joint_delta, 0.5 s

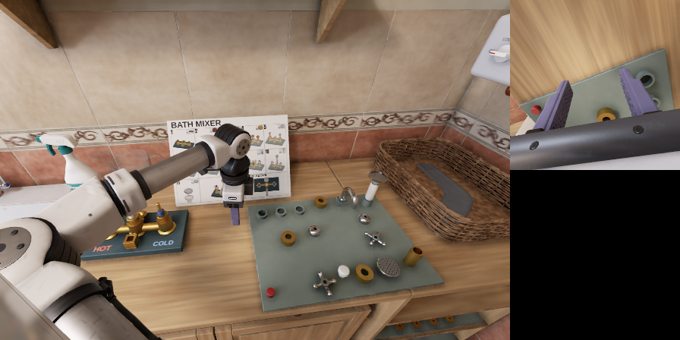R joints -95 101 85 112 79 90 47, 599 283 1004, 0 1 -100, 90 43 0, 59. Torso joints 667. Base. Head 28 37. Camera 247 41 1472, 70 37 -61, 47 -88 0

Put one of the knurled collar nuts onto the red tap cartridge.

R624503553541517443121500 B500500500 E500500
